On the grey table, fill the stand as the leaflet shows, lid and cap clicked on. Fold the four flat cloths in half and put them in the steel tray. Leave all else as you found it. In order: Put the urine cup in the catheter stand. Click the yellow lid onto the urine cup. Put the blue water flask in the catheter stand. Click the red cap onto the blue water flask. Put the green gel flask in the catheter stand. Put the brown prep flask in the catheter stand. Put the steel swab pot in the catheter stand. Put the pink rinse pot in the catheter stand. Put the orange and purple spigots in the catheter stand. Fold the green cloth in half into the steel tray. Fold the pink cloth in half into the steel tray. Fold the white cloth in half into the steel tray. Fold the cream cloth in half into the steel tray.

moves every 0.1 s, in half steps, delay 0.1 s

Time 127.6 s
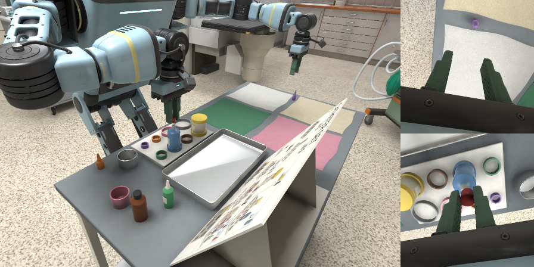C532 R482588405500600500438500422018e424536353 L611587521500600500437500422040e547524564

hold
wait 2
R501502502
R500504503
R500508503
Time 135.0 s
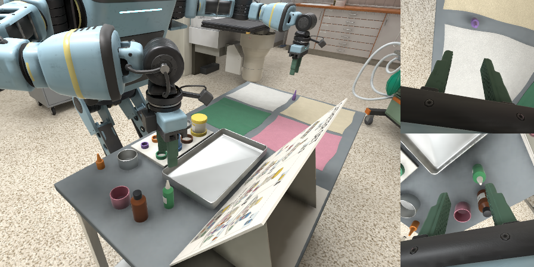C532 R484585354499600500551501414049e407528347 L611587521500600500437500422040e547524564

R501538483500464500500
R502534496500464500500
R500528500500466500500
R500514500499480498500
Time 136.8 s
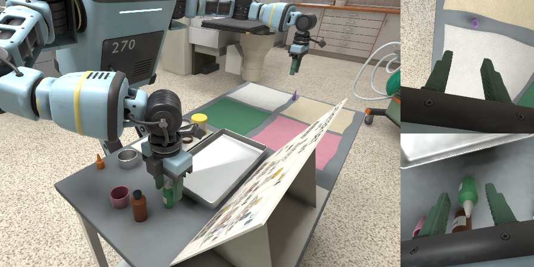C532 R484608350500600500578500438049e408537348 L611587521500600500437500422040e547524564

R500504500
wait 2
R500500500500500500496
hold
R500500500500500500496
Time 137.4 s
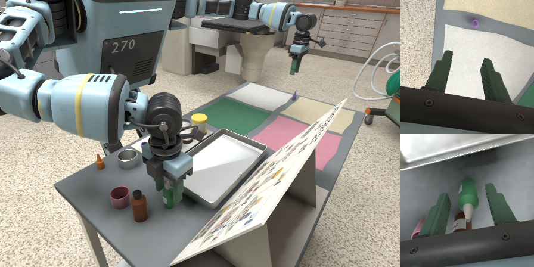C532 R484609350500600500578500438046e408538349 L611587521500600500437500422040e547524564

hold
R500500500500500500496
hold
R500500500500500500496
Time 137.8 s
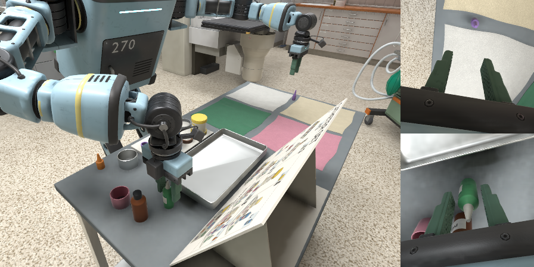C532 R484609350500600500578500438038e408538349 L611587521500600500437500422040e547524564

hold
R500500500500500500496
hold
R500500500500500500496
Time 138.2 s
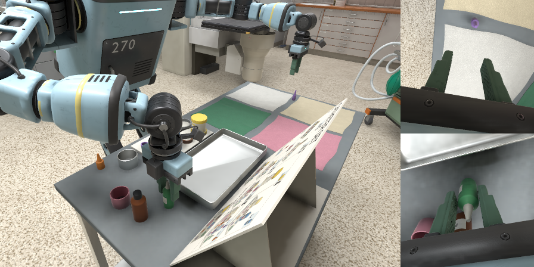C532 R484609350500600500578500438030e408538349 L611587521500600500437500422040e547524564

hold
R500500500500500500496
hold
hold
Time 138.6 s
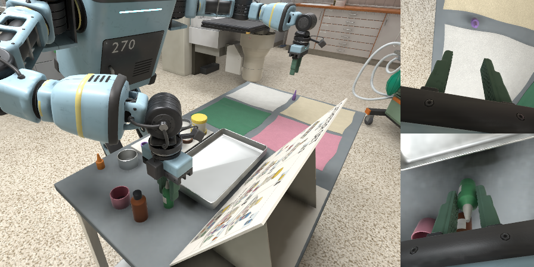C532 R484609350500600500578500438025e408538349 L611587521500600500437500422040e547524564

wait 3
R500488500
R500474500
R500458500e498476494
R498450504e495474494
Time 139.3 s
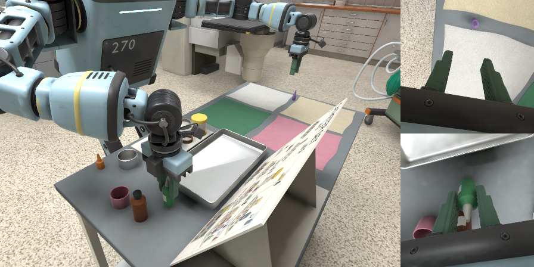C532 R484606350500600500578500438025e408537348 L611587521500600500437500422040e547524564

R495448522e491478495
R489456543e491480495
R483474561
R481494571
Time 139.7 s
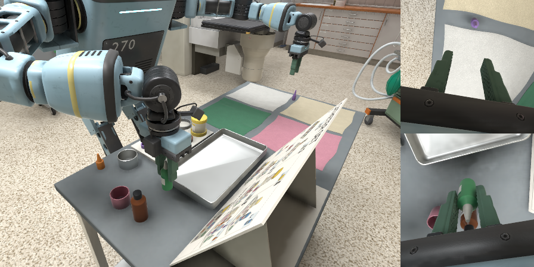C532 R483596355501600500578499438025e406531347 L611587521500600500437500422040e547524564

R484500574
R485500575
R484500574498500501500
R482502575
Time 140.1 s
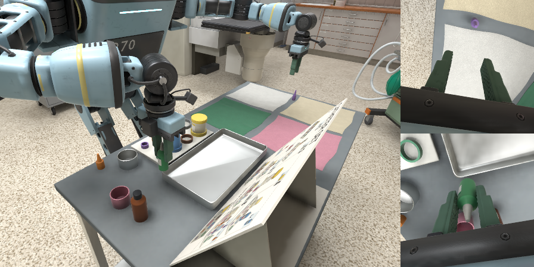C532 R479595371501600500578500438025e405532347 L611587521500600500437500422040e547524564

R482502575
R482502572
R486508561
R490518547
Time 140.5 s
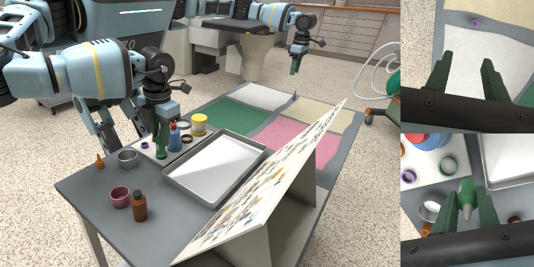C532 R475595387500600500578500438025e408534348 L611587521500600500437500422040e547524564

R495526528
R499526511
R500516500
hold
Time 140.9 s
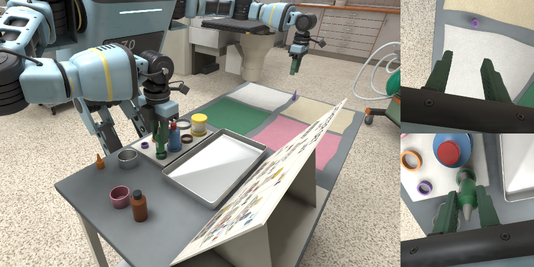C532 R473600394500600500578500438025e411538349 L611587521500600500437500422040e547524564

hold
hold
R500502503
R501506504e506496500
R501508504
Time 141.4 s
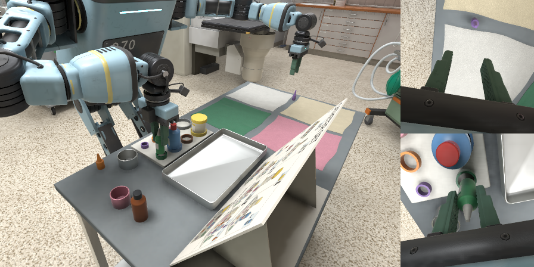C532 R473601394500600500578500438025e410538349 L611587521500600500437500422040e547524564

R501506504
hold
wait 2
R501502502
R501504502
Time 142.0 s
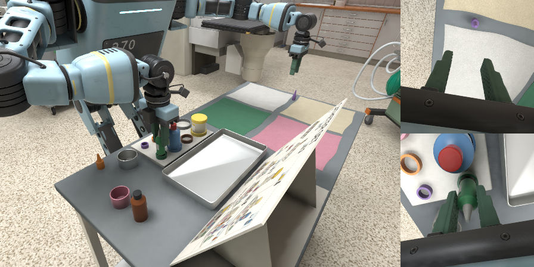C532 R473602395500600500578500438025e411538349 L611587521500600500437500422040e547524564

R501508502
R501512502
R500516500
R500514500
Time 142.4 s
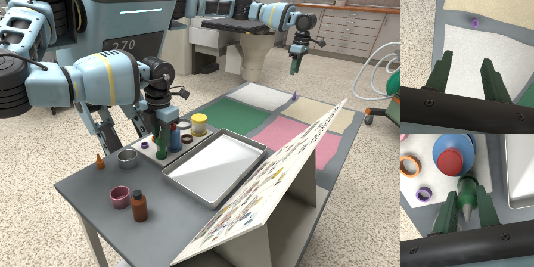C532 R473604395500600500578500438025e412539350 L611587521500600500437500422040e547524564

R500510500
hold
hold
R500502500500500500517
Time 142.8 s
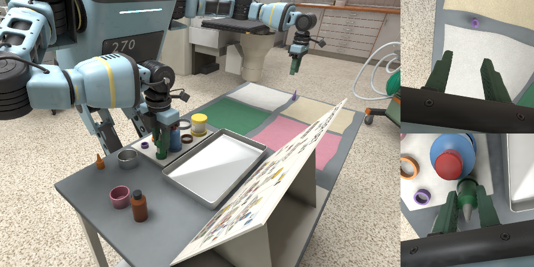C532 R473606395500600500578500438025e412540350 L611587521500600500437500422040e547524564

R500500500
hold
hold
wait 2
R500486500
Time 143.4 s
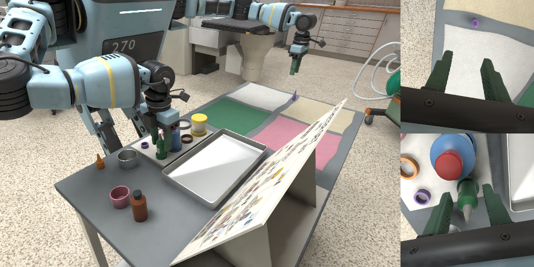C532 R473606395500600500578500438042e412540350 L611587521500600500437500422040e547524564

R500472500
R499454498
R497442497
R496436480
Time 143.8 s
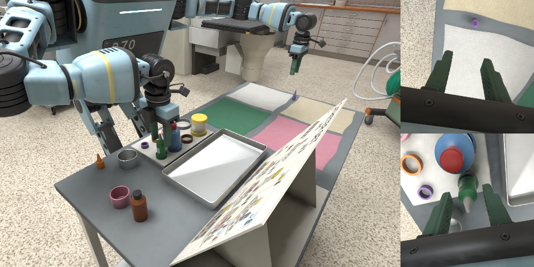C532 R473600395500600500578500438042e411538349 L611587521500600500437500422040e547524564

R496440454500500500503
R492464431
R491490414e451478491
R491502406
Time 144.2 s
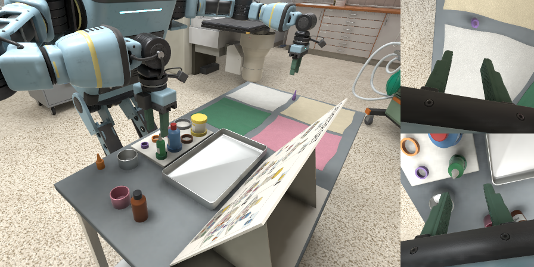C532 R472588386500600500578500438045e406531347 L611587521500600500437500422040e547524564

R490502404500500500505
R490504407
R490504407500500500500
R490504404
